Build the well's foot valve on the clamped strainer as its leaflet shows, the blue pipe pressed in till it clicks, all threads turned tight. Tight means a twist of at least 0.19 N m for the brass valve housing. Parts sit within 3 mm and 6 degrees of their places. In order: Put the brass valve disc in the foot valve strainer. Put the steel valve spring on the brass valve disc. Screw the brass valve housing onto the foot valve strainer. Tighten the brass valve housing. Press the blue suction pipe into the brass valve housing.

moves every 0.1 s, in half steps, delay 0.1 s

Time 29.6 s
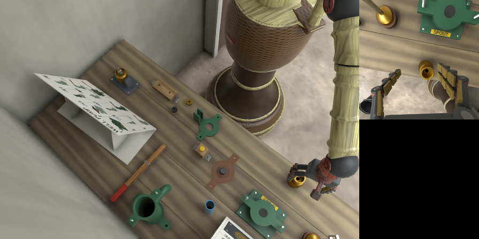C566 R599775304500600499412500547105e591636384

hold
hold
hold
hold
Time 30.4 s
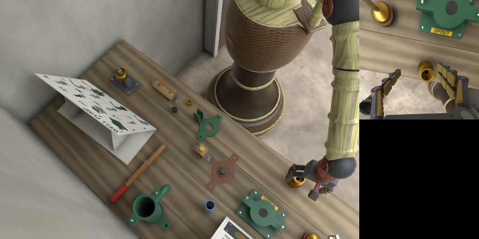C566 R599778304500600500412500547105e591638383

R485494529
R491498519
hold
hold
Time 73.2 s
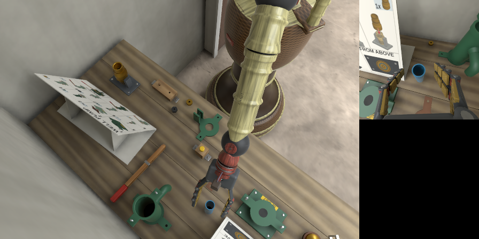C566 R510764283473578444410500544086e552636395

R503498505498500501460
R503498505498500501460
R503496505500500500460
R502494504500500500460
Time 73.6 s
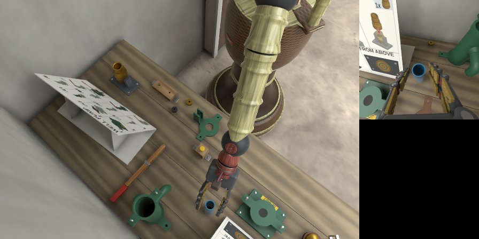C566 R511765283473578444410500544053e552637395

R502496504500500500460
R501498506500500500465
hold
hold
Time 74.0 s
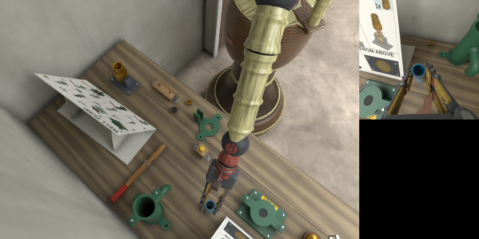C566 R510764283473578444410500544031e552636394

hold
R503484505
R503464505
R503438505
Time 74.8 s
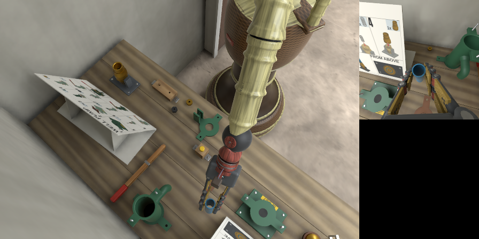C566 R510749283473578444410500544030e552623396

R496386515
R482408537500506500500
R463442568500516500500
R447472591502522499500
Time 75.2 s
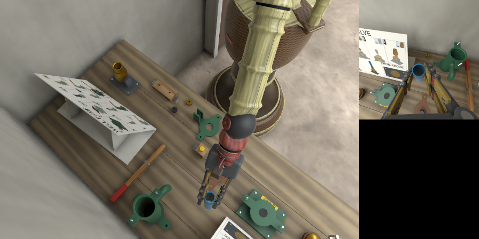C566 R509728286472578444411500545031e554609405

R442486598500522500500
R440494598503522501500
R442498599501522502500
R442496599501524502500
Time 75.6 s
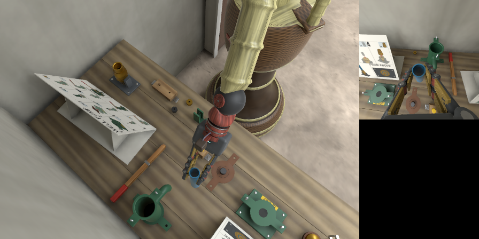C566 R497725304465578448418501557031e551602414

R441496602500524500500
R441496602502522499500
R441498602502522499500
R441498600501522502500
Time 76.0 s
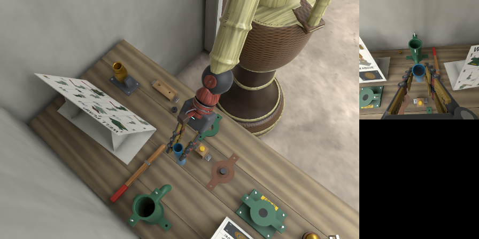C566 R484724323457578454428501569031e548597423

R440496598501522502500
R442496599501522502500
R442496599502522499500
R441498600502524499500
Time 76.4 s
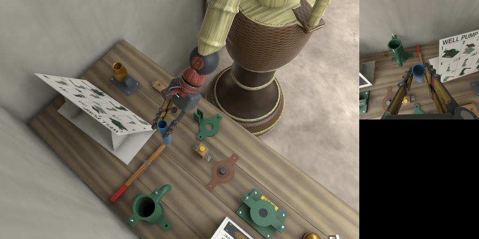C566 R472724343450578461439501579031e546595432

R440498598500524500500
R440496598501522502500
R442496599501522502500
R442494599501522502500
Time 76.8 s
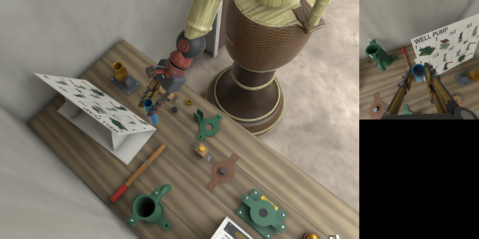C566 R459724362445578470452501588031e542593439

R442496598500522500500
R442496598502522499500
R440496598502522499500
R440496598501522502500
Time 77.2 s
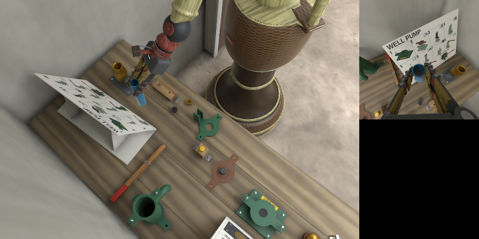C566 R447724382442578478466501594031e539592446

R442496598501522502500
R442494599501522502500
R442494598501522502500
R442496598501522502500
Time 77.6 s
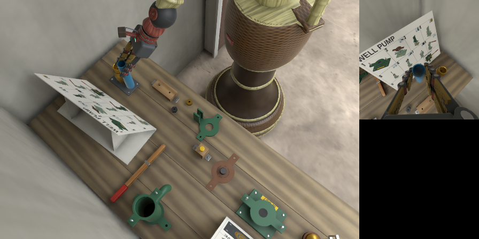C566 R435724401439578487480500598031e534592452

R443496595501522502500
R449498585500520500500
R458504572500518500500
R473514550501512502500
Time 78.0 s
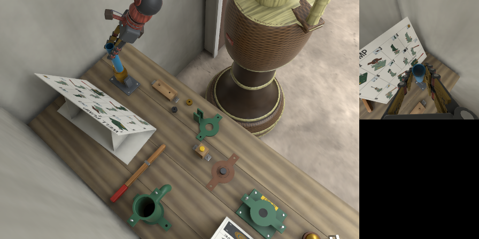C566 R423724420438578496495501600031e529593457

R489524525
R499522507
R503510501500500500500
hold
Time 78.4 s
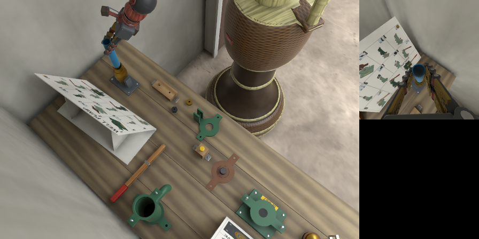C566 R419728426437578500500500600031e525596458

hold
hold
hold
hold
R503496501
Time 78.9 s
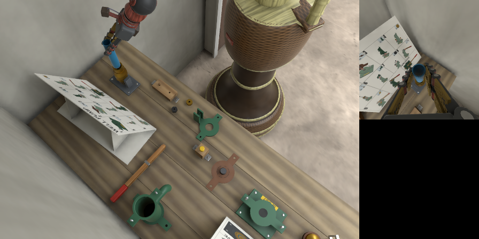C566 R419728426437578500500500600031e525596458

R502496499
hold
hold
hold
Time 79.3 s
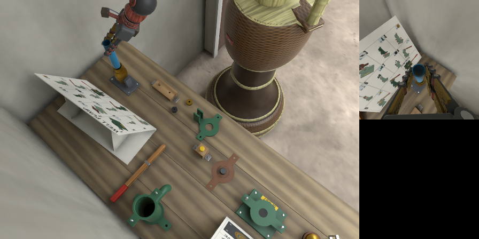C566 R419728426437578500500500600031e525596458

hold
R501498506
R501502506
R501506506
R502508504
R502508504
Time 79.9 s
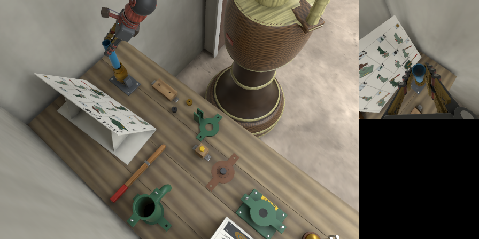C566 R419729426437578500500500600031e524597458

R502508504
R501510502
R501510502
R501510502
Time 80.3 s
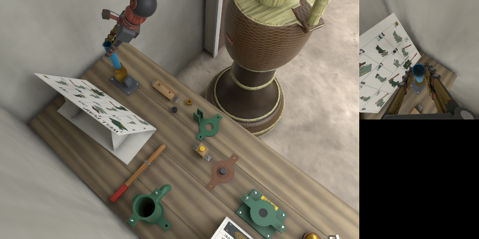C566 R419732426438578500500500600031e523598457

R501508502
R502508504
R502508504
R502510504
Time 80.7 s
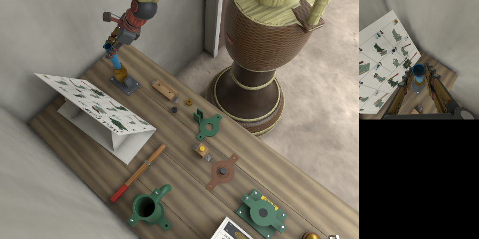C566 R419734426438578500500500600031e523600457

R501508502
R502510504
R502516504
R502520504
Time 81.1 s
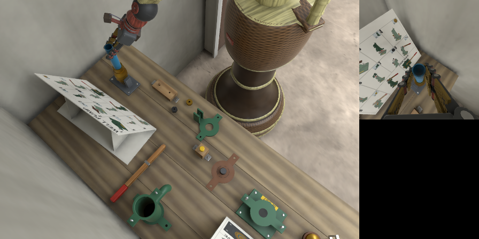C566 R419735426437578500500500600031e522601457

R501524502
hold
hold
R501510502
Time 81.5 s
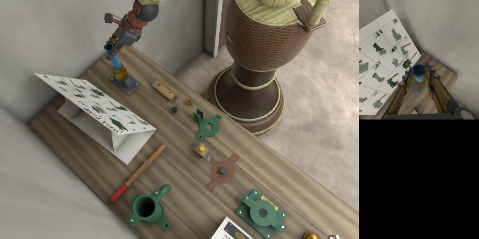C566 R419735426437577500500500600031e522602456

R499500503
R499492503
R499488503
hold
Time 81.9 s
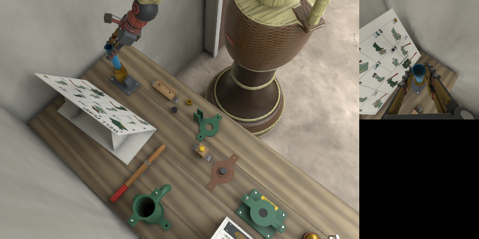C566 R419735426437578500500500600031e522601456

R501486502
hold
hold
R503496503
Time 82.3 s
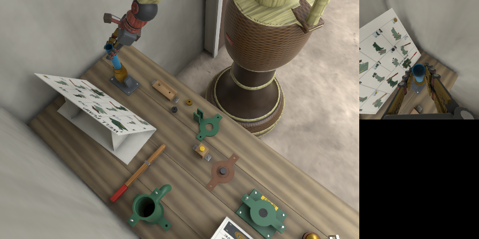C566 R419735426438578500500500600031e523600457

hold
hold
R502496504
R502498504
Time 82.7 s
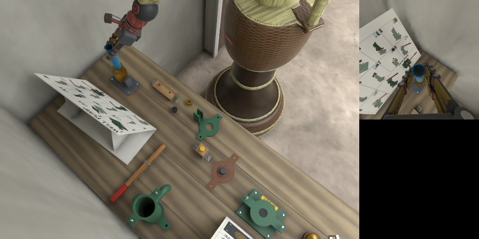C566 R419735426437578500500500600031e523601457

R502498504500500500500
hold
hold
hold
R502498504500500500540
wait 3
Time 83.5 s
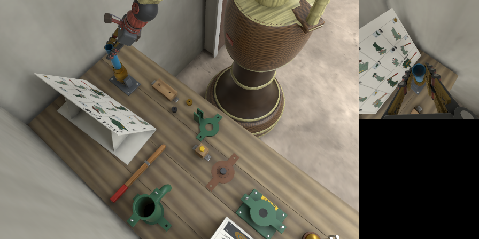C566 R419735426437578500500500600031e523601457

hold
hold
hold
hold
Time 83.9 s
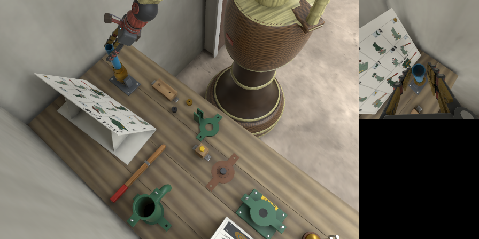C566 R419736426437578500500499600050e523601457

hold
hold
R510490502
R528476503
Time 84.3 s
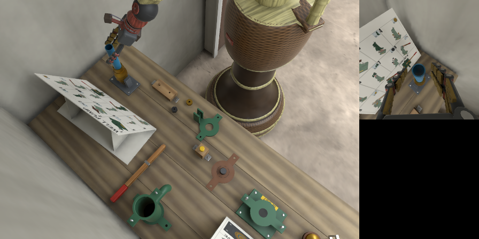C566 R419736426437578500500499600071e523601457

R547464502
R563460504
R572458502
R573454501
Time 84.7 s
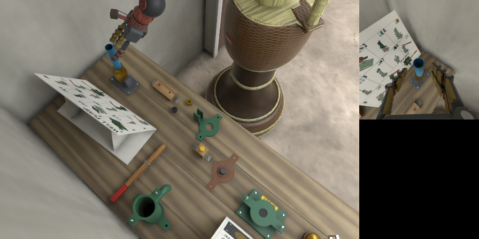C566 R427730426437578500500500600071e530595459

R567452502
R559454504
R546460503
R537468503
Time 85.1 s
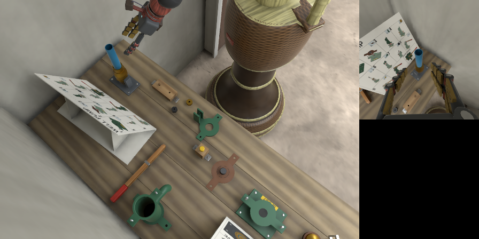C566 R441721426437578500500500600071e542587462

R523480502
R512490503
hold
hold
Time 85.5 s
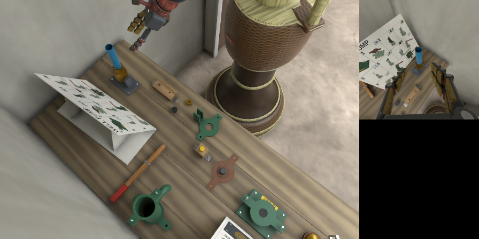C566 R446716426437578500500500600071e547584464

hold
hold
hold
hold
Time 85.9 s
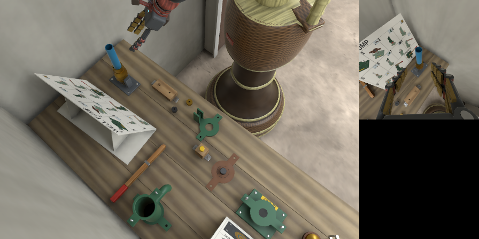C566 R446717426437578500500500600071e547584464

hold
hold
hold
hold
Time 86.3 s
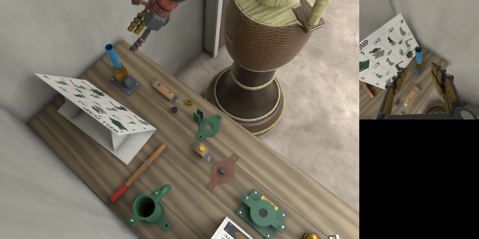C566 R446717426437578500500500600071e547584464

hold
hold
hold
hold
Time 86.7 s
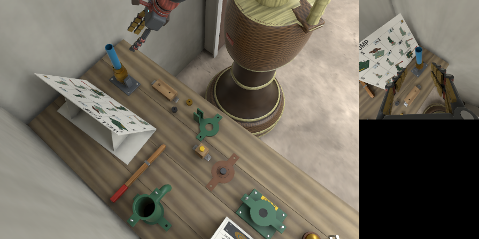C566 R446717426437578500500500600071e547584464

done
